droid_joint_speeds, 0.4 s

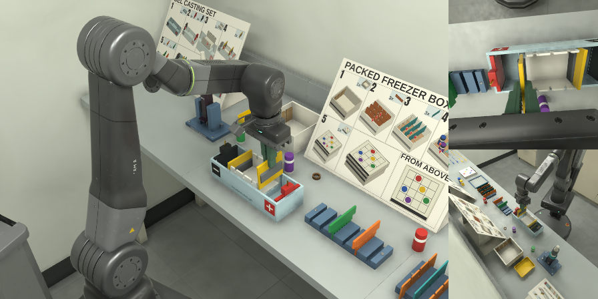R joints 11 23 90 -1 64 8, 486 -148 136, 6 -2 -100, 31 95 0, 5. Torso joints 349. Camera -369 -595 906, 66 45 -60, 52 -85 -6

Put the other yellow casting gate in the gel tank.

[0.01, 0.07, -0.01, 0.02, 0.01, -0.01, 1.00, 0.000]
